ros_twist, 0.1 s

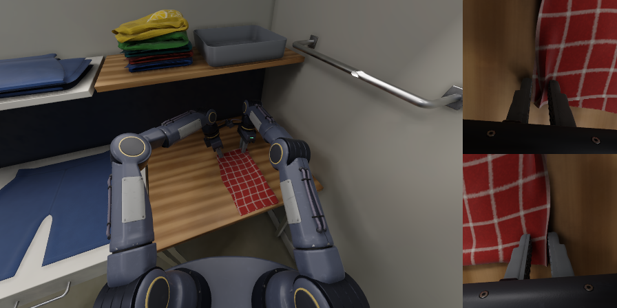R 652 -55 775, -14 15 -98, 94 34 -8, 18. L 617 59 775, -2 -21 -98, -94 -34 9, 18. Base. Head 0 47. Camera 54 1 1382, 68 0 -73, 0 -100 0

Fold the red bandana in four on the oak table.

right_twist: {linear: {x: -0.007, y: -0.002, z: 0.009}, angular: {x: -0.04, y: 0.10, z: 0.00}}
right_gripper: {position: 0.014}
left_twist: {linear: {x: -0.004, y: 0.000, z: -0.001}, angular: {x: -0.04, y: 0.12, z: 0.07}}
left_gripper: {position: 0.013}
cmd_vel: {linear: {x: 0.000, y: 0.000}, angular: {z: 0.00}}
head: {pan: 0.00, tilt: 0.00}
